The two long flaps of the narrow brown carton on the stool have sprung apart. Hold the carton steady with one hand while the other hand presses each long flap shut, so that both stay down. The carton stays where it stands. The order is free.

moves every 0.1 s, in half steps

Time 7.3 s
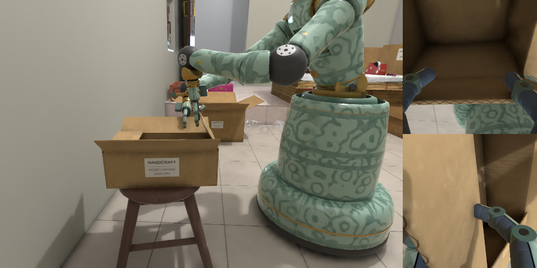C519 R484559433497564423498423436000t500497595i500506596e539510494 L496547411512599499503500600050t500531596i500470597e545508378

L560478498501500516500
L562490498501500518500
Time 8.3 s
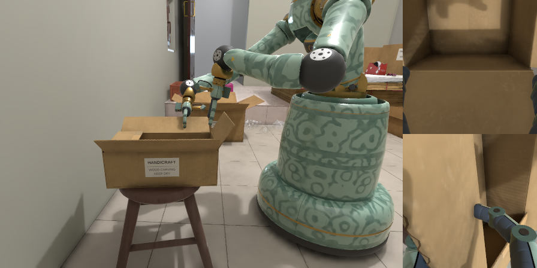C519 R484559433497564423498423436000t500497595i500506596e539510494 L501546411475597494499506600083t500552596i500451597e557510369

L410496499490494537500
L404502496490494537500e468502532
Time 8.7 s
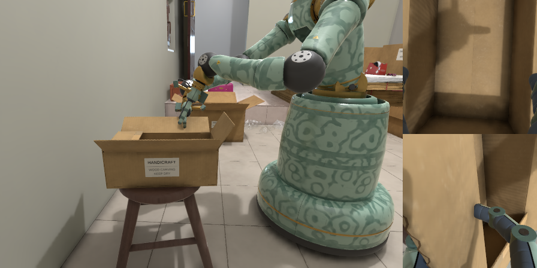C519 R484559433497564423498423436000t500497595i500506596e539510494 L480547409451586486493512599083t500550596i500451597e550511375

L401524482490498531500e467504546
L411534483492498527500
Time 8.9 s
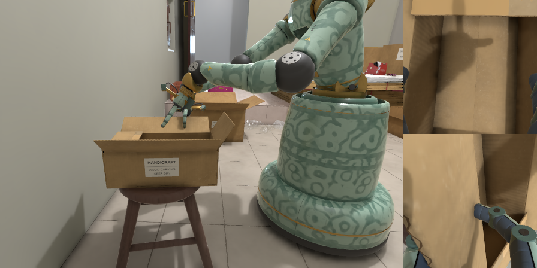C519 R484559433497564423498423436000t500498595i500506596e539510494 L469550407441579483491515598083t500550596i500451597e547511380

L425540486493498520500
L444546493495496512500
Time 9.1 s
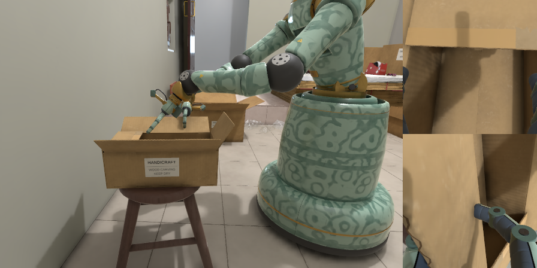C519 R484559433497564423498423436000t500498595i500506596e539510494 L460554406435574480489516598083t500550596i500451597e544512386

L458548500494496508500
L472540502
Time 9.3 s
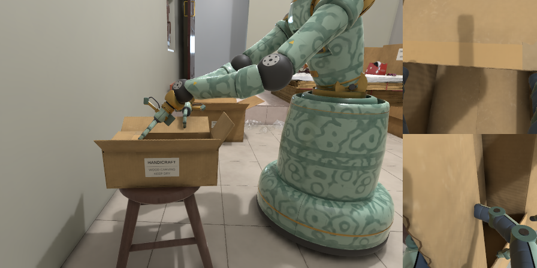C519 R484559433497564423498423436000t500498595i500506596e539510494 L455560406433571478487518598083t500550596i500451597e541512393

L480528501498498502500
L488498501498498500500
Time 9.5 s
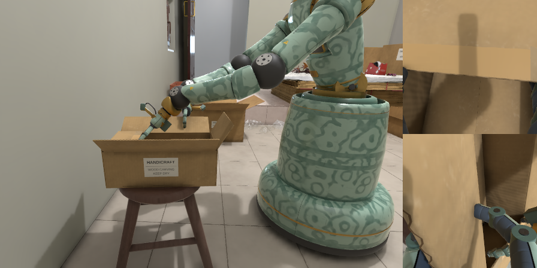C519 R484559433497564423498423436000t500498595i500506596e539510494 L452563406433571477486518597083t500550596i500449596e538511398

L494470500i500502501
L494454498500500502500
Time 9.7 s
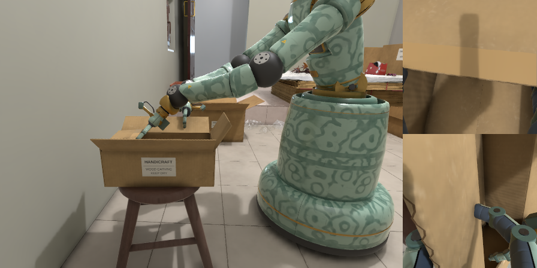C519 R484559433497564423498423436000t500498595i500506596e539510494 L452562406433571476486519597083t500550596i500450596e538511397

L490448499500500506500i500501501
L482446499501500512500
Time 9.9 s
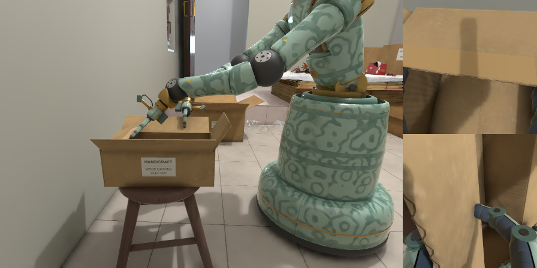C519 R484559433497564423498423436000t500498595i500506596e539510494 L450555406432569476486519597083t500550596i500451597e538510396

L476446501501500516500e488482497
L470452502501500520500
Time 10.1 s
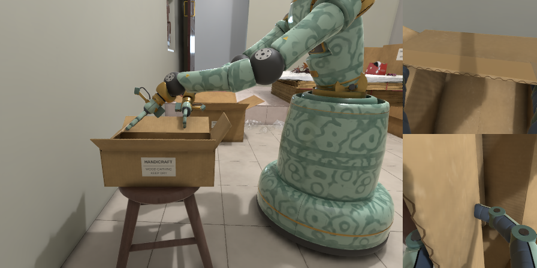C519 R484559433497564423498423436000t500498595i500506596e539510494 L447550406428565477484518597083t500550596i500451597e537508395

L466460502501500522500
L466470502501500524500
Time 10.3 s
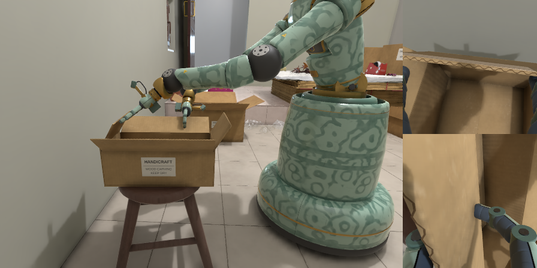C519 R484559433497564423498423436000t500498595i500506596e539510494 L443546406423559477483516597083t500550596i500451597e535507396

L470480502501500522500
L478486501499500516500
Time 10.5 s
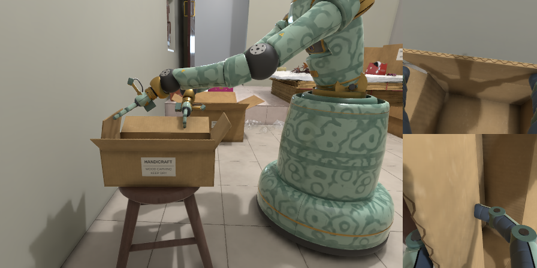C519 R484559433497564423498423436000t500498595i500506596e539510494 L439543406418553477482514597083t500550596i500451597e534506398

L484490503501500510500
L488492501500500508500
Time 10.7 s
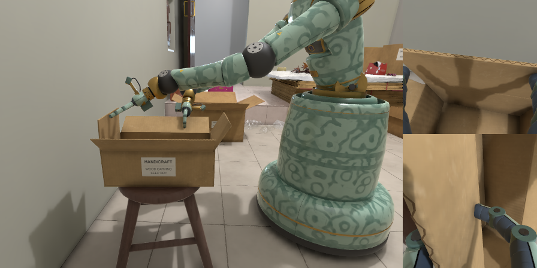C519 R484559433497564423498423436000t500498595i500506596e539510494 L437543406416549477481513597083t500550596i500451597e533505401

Rt500518487i500475483 L490492501500500508500
L494494500
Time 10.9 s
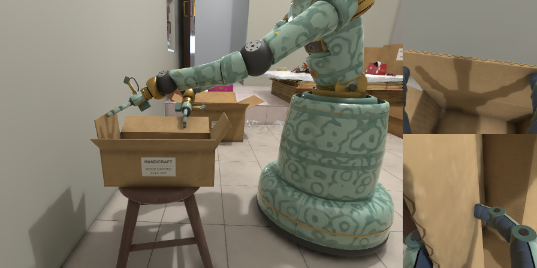C519 R484559433497564423498423436000t500498595i500506596e539510494 L436542406415547477481513597083t500550596i500451597e532504402

hold
hold
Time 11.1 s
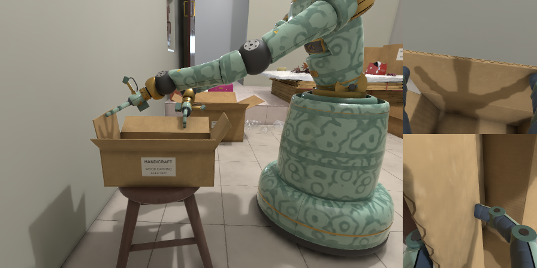C519 R484559433497564423498423436000t500498595i500506596e539510494 L435542406414547477481512597083t500550596i500451597e531503403

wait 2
L506496500
hold
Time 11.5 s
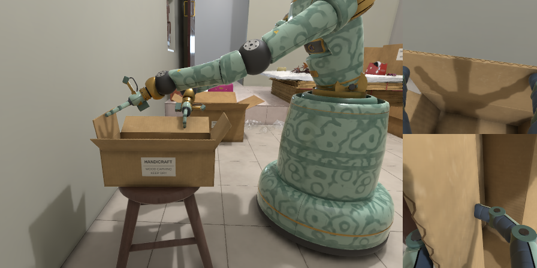C519 R484559433497564423498423436000t500498595i500506596e539510494 L435542406414547477481512597083t500550596i500451597e532503403

L506494500
hold
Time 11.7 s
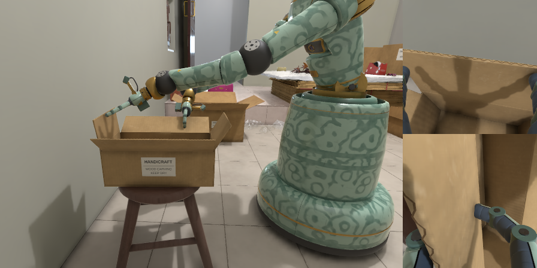C519 R484559433497564423498423436000t500498595i500506596e539510494 L435542406414547477481512597083t500550596i500451597e532504403

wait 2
Rt500510494i500486493
Rt500499500i500499500
Rt500498500i500502500
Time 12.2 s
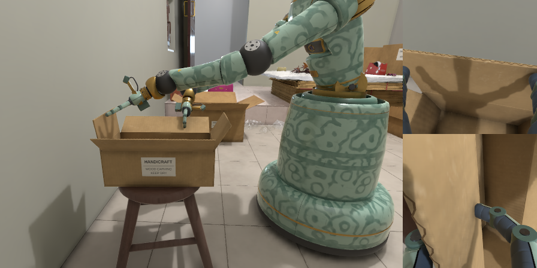C519 R484559433497564423498423436000t500496596i500507596e539510494 L435542406414547477481512597083t500550596i500451597e532504403

Rt500496500i500504500
Rt500488500i500510500
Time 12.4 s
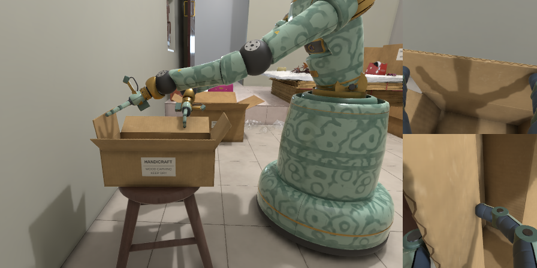C519 R484559433497564423498423436004t500494596i500509596e539510494 L435542406414547477481512597083t500550596i500451597e532504403

Rt500484500i500516500
Ri500511500
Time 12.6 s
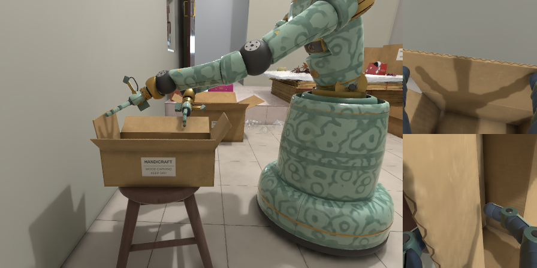C519 R484560433497564423498423436023t500484596i500518597e539510494 L435542406414547477481512597083t500550596i500451597e532504403

Rt500493500i500506500
Ri500501500
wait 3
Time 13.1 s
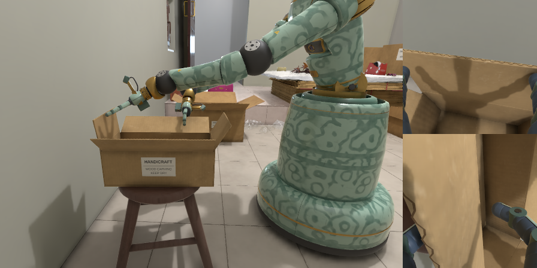C519 R484559433497564423498423436030t500479596i500521596e539510494 L435542406414547477481512597083t500550596i500451597e532504403

R502492508502504498500
R503486518504510492500
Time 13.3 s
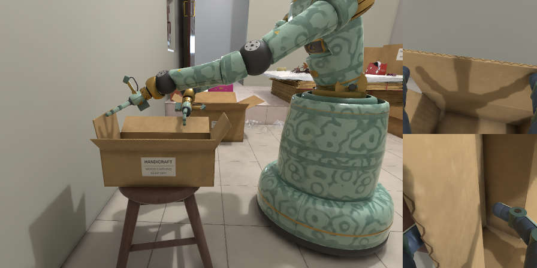C519 R484559434497564424496424436030t500479596i500521596e539510495 L435542406414547477481512597083t500550596i500451597e532504403

R506480532503520488500 L512496497502498496500
R513472543503526486500 L528496492503496488500
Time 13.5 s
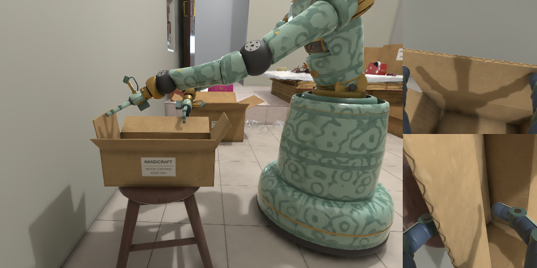C519 R484557437494566425488425435030t500479596i500521596e540511500 L436542406415548477480512597083t500550596i500451597e532504402

R521468549503530482500 L543494485507494478500t500491500i500512499
R529470548503532482500 L555494481510494469500t500488500
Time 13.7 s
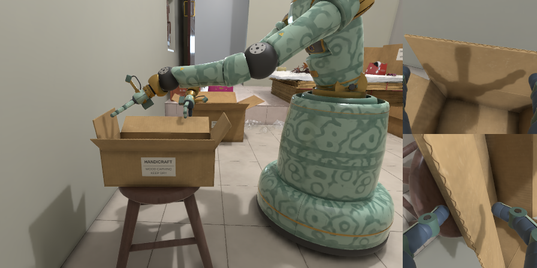C519 R486554442490567427477427436030t500479596i500521596e542512509 L440542404420555476479511597083t500548597i500453598e535506396

R537472544503534482500 L561494480510496467500t500489500i500510499e519502447
R542472536501534482500 L563496480510496465500t500491499i500509499e517496449
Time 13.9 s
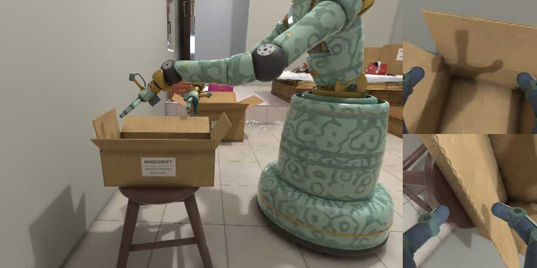C519 R489552446487569428467429438030t500479596i500521596e545512517 L445542403426563477479510597068t500540597i500462597e537506390

R547470521499534482500e523494555 L561496480512498465500t500493500i500505500
R552468505499534484500 L561494478514500465500t500494500i500505500
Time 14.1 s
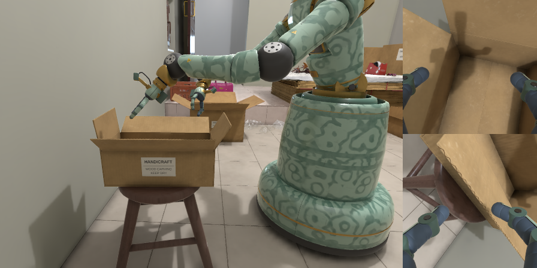C519 R495549450481570431452432444030t500479596i500521596e548511524 L453542400437575480479509597057t500534596i500466597e539506385

R558464491499534484500 L561494478514500465500t500502500i500505500
R561466478499534482500 L559496478512502467500t500496501i500516499
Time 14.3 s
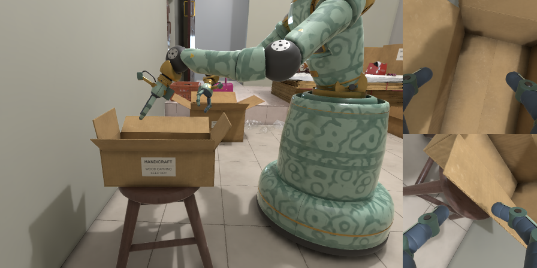C519 R501545449477571434442435451030t500479596i500521596e551512527 L460541398447584484480506598053t500532597i500468597e541505380

R560468470497536484500 L557496479514504467500t500499500i500501500
R556472463495536486500 L557496479514504467500i500499500
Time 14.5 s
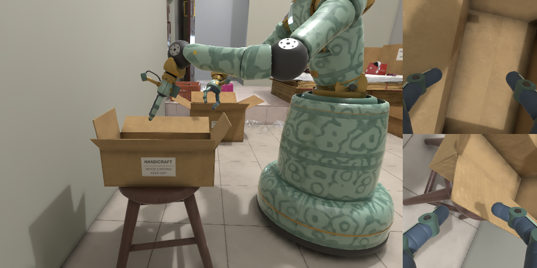C519 R507542446473572436432439460030t500479596i500521596e553514527 L466541395458590489482504598044t500531597i500476597e543505377

R549478453495536486500 L557496481514506467500t500499499i500494500
R541486441495536486500 L557498479514508467500
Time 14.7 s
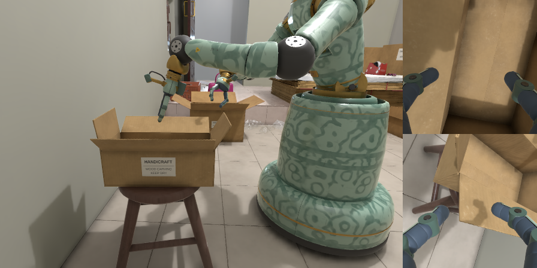C519 R512539441468573439424442470030t500479596i500521596e555517523 L473541393469595495484500599048t500531597i500472597e545504374

R532496434493536486500 L557498479516508467500i500498500
R526504426493534488500 L557496479516508469500
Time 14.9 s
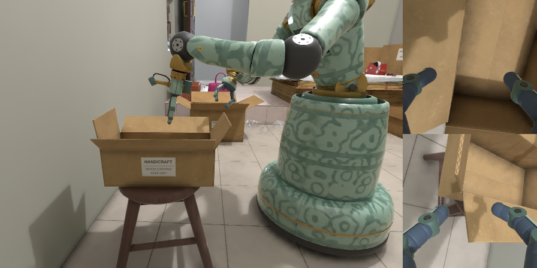C519 R516539434464573442418445482030t500479596i500521596e556522516 L479541391481598501487496599049t500530596i500471597e547503371

R520506433495528490500 L555496479516510469500
R515504449496520494500 L555498481516512469500
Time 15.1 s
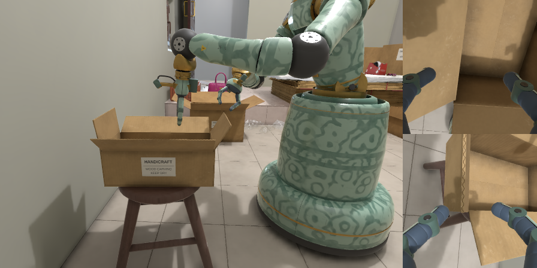C519 R518540427460573445415448493030t500479596i500521596e557525507 L485541389493599508490492599049t500530596i500470597e549503369

R510502469496512496500 L555498481516512469500
R505500488 L555498481516512471500
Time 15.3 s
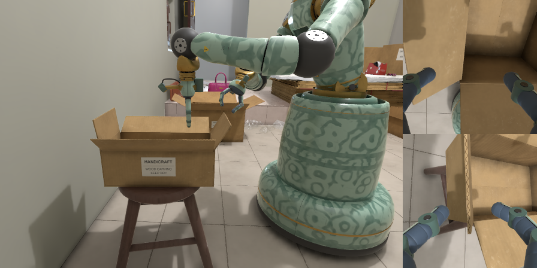C519 R519540423459573446414450498030t500479596i500521596e559527503 L491541387505599514493486599049t500530596i500470597e551502367

L549498481515512475500
L537498488513510479500
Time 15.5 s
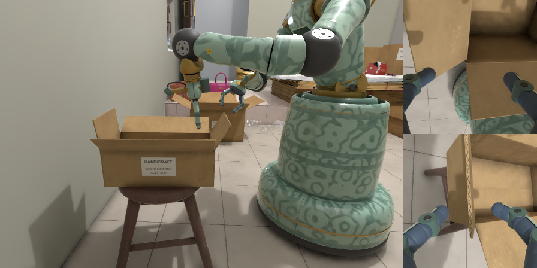C519 R519540422459573446414450498030t500479596i500521596e559527502 L497541385516597519496481598049t500530596i500470597e552502365

L524498493507506488500
L512498497
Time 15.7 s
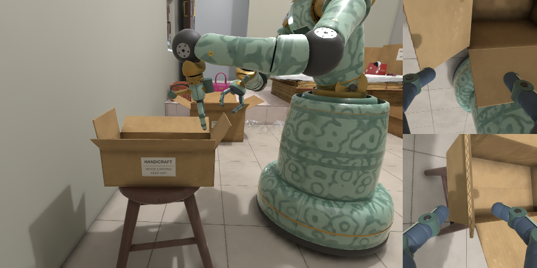C519 R519540422459573446414450498030t500479596i500521596e559527502 L499541384521595522498478598049t500530596i500470597e553502365

hold
L500498500500500500500
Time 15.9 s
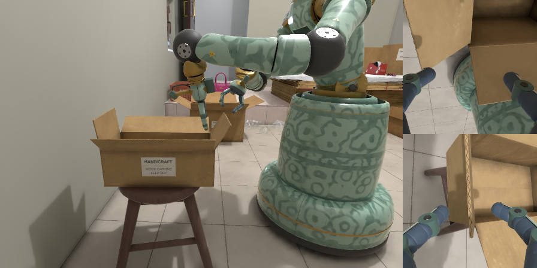C519 R519540423459573446414450498030t500479596i500521596e559527502 L500541384522595522498478597049t500530596i500470597e553502364

hold
L502498502
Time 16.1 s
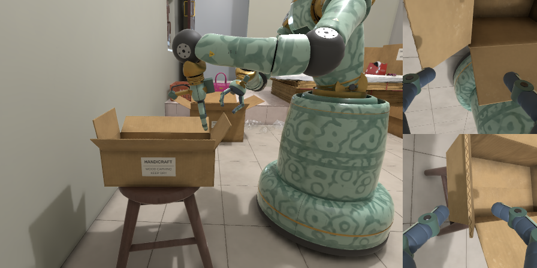C519 R519540423459573446414450498030t500479596i500521596e559527502 L500541383522595522498478597049t500530596i500470597e553502365

R498504496502502502500t500504500i500496500 L502502498
R493514486506504502500 L501508490
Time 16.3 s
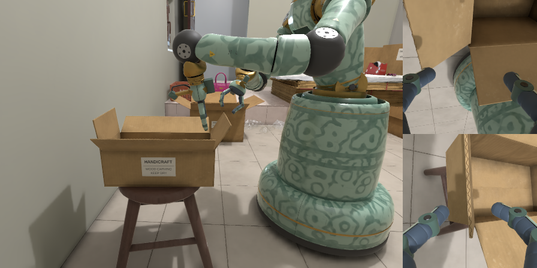C519 R518541422458573446414449498029t500480596i500520596e559527502 L500541383522595522498478597049t500530596i500470597e553502364

R489524477508504502500t500504500i500496500 L503512484
R484530471510506501500t500504500i500496500 L503512482
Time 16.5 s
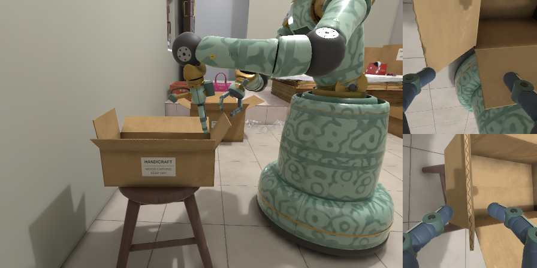C519 R517543420457575449414449498023t500483596i500517596e558527498 L500543381522595522498478597049t500530596i500470597e553502364

R482534469512508503500t500504500i500496500 L503512484
R482534467512508503500t500504500i500496500 L503514488
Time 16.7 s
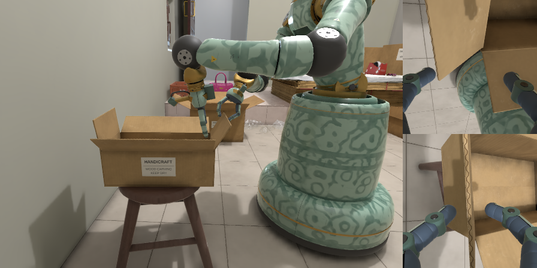C519 R515547416455577454414448498019t500485596i500515596e558527494 L500544379522595522498478597049t500530596i500470597e554502364

R484530471510506503500t500504500i500496500 L501518490
R489526477508504502500t500504500i500496500 L502520496
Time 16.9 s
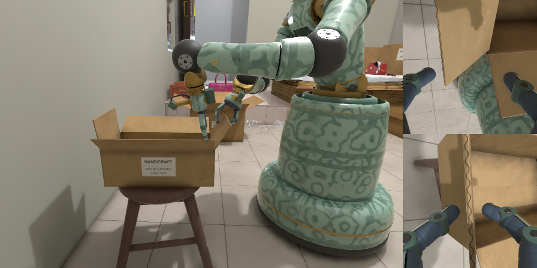C519 R513551413453578459415447498015t500488596i500513596e557526489 L500547378522595522498478597049t500530596i500470597e554502364

R493516486506504502500t500504500i500496500 L502522502
R498506494t500504500i500496500 L502520506
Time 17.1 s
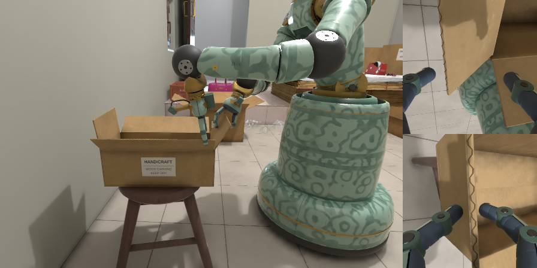C519 R512553411452579461415447498010t500490596i500511596e557526486 L500549378522595522498478597049t500530596i500470597e554503365

Rt500504500i500496500 L501514514
Rt500504500i500496500 L500504526e492502506
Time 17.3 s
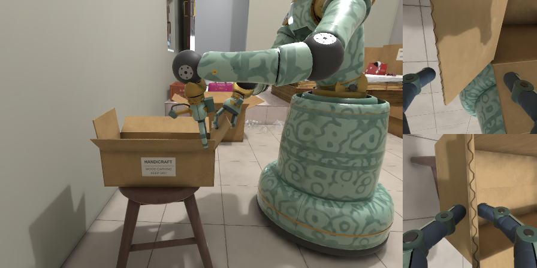C519 R512553411452579462415447498007t500492596i500509596e557526485 L500551379522595522498478597049t500530596i500470597e554504366

Rt500504500i500496500e492496502 L500490534
Rt500504500i500501500 L502472538
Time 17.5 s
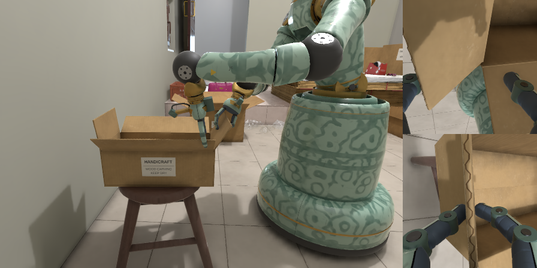C519 R512553411452579462415447498002t500495596i500508597e557525486 L500551383522595522498478597050t500530596i500470597e553504366

Rt500501500i500497499 L503466544
Rt500508495i500487493 L501472550
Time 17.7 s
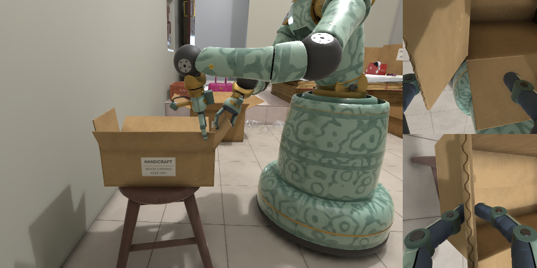C519 R512553411452579462415447498002t500496596i500508597e556525486 L500547387522595522498478598050t500530596i500469597e553504366

Rt500514491i500477486 L499482556496500500500
Rt500517488i500474481 L499494558494500500500i500501500
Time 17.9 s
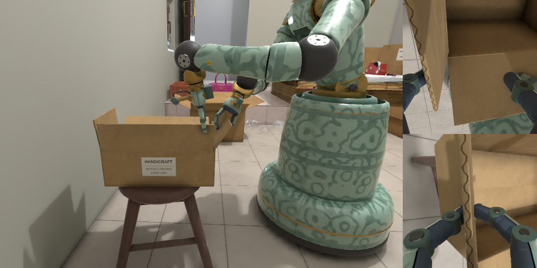C519 R512553411452579462415447498000t500497595i500506596e556525486 L500545393522595521498479598050t500530596i500469597e552504368

Ri500475483 L499506556492500498500
Rt500517489 L499518554490500499500
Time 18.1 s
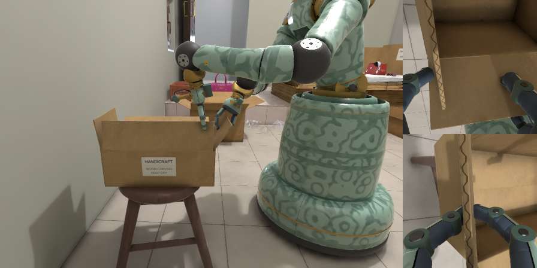C519 R512553411452579462415447498000t500497595i500505595e556525486 L499546398522596519498481598050t500530596i500469597e550506371

L501528550490500501500
L500536542492500500500
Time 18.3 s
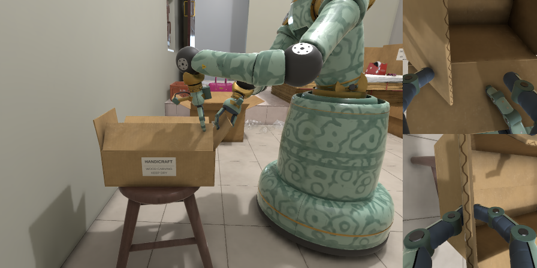C519 R512553411452579462415447498000t500497595i500505596e556525486 L499549405522596515498485599050t500530596i500469597e548508374

L502538530492500500500i500502500
L501536518492500500500i500501500
